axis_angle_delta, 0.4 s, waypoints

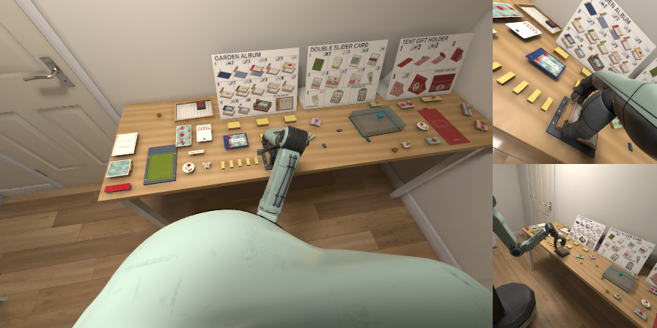R 514 -276 58, 0 0 -100, 99 -17 0, 62, tips 19 16 149, 31 97 150, 8 97 150, -13 49 80. Base. Head -19 58. Camera 96 -23 720, 51 -18 -84, -33 -94 0

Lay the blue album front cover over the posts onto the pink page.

position: 0.1 0.3 0.0; rotation: -0.21 0.95 0.22 0.1; gripper: 6.1; thumb: 0.0 0.0 0.0; index: 0.0 0.0 0.0; middle: 0.0 -0.1 0.0; ring: 0.0 0.0 0.0
